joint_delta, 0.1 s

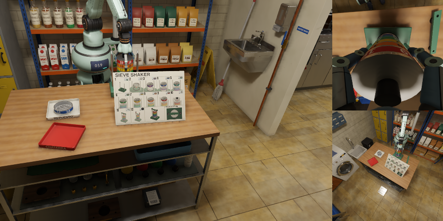R joints -5 20 109 -1 45 -35, 451 42 208, -1 0 -100, 76 66 -1, 99, tips 0 -56 147, 50 28 147, -51 29 146. Torso joints 309. Base. Camera 1791 -581 879, -66 49 -57, 55 83 8

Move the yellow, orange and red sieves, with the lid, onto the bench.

R500494498499509500485t500516499i477487498m524487498 B500500500
